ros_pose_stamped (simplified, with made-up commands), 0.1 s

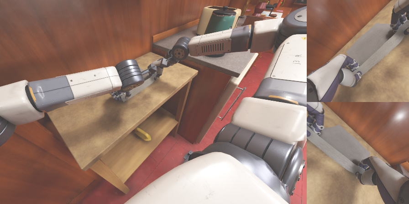R 535 -389 558, 4 1 -100, 96 27 5, 2, tips 16 55 120, 21 73 125, 4 71 124, -12 69 121, -28 72 110. L 505 -183 559, 5 0 -100, -100 -3 -5, 0, tips 19 -48 118, 23 -62 126, 4 -62 125, -13 -58 123, -28 -57 109. Base. Camera 112 -47 946, 55 -41 -73, -60 -80 0
right_pose: {position: {x: 0.5354, y: -0.3890, z: 0.5576}, orientation: {x: 0.604, y: 0.797, z: 0.017, w: 0.015}}
right_gripper: {position: 0.0016}
right_thumb: {thumb_x: 0.0164, thumb_y: 0.0553, thumb_z: 0.1198}
right_index: {index_x: 0.0208, index_y: 0.0730, index_z: 0.1248}
right_middle: {middle_x: 0.0035, middle_y: 0.0707, middle_z: 0.1240}
right_ring: {ring_x: -0.0123, ring_y: 0.0685, ring_z: 0.1213}
right_little: {little_x: -0.0280, little_y: 0.0721, little_z: 0.1096}
left_pose: {position: {x: 0.5046, y: -0.1828, z: 0.5586}, orientation: {x: -0.718, y: 0.696, z: -0.018, w: 0.015}}
left_gripper: {position: 0.0000}
left_thumb: {thumb_x: 0.0188, thumb_y: -0.0484, thumb_z: 0.1185}
left_index: {index_x: 0.0226, index_y: -0.0623, index_z: 0.1256}
left_middle: {middle_x: 0.0039, middle_y: -0.0619, middle_z: 0.1252}
left_ring: {ring_x: -0.0130, ring_y: -0.0585, ring_z: 0.1226}
left_little: {little_x: -0.0280, little_y: -0.0574, little_z: 0.1095}
base: {forward: 0.0000, left: 0.0000, turn_left: 0.000}

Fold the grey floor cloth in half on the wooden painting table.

right_pose: {position: {x: 0.5357, y: -0.3908, z: 0.5532}, orientation: {x: 0.605, y: 0.796, z: 0.014, w: 0.011}}
right_gripper: {position: 0.0000}
right_thumb: {thumb_x: 0.0203, thumb_y: 0.0810, thumb_z: 0.1020}
right_index: {index_x: 0.0203, index_y: 0.0536, index_z: 0.1193}
right_middle: {middle_x: 0.0038, middle_y: 0.0628, middle_z: 0.1216}
right_ring: {ring_x: -0.0125, ring_y: 0.0648, ring_z: 0.1203}
right_little: {little_x: -0.0279, little_y: 0.0722, little_z: 0.1095}
left_pose: {position: {x: 0.5043, y: -0.1827, z: 0.5518}, orientation: {x: -0.718, y: 0.696, z: -0.012, w: 0.013}}
left_thumb: {thumb_x: 0.0200, thumb_y: -0.0702, thumb_z: 0.1062}
left_index: {index_x: 0.0196, index_y: -0.0383, index_z: 0.1156}
left_middle: {middle_x: 0.0049, middle_y: -0.0490, middle_z: 0.1202}
left_ring: {ring_x: -0.0126, ring_y: -0.0558, ring_z: 0.1216}
left_little: {little_x: -0.0279, little_y: -0.0573, little_z: 0.1095}
base: {forward: 0.0000, left: -0.0001, turn_left: 0.000}
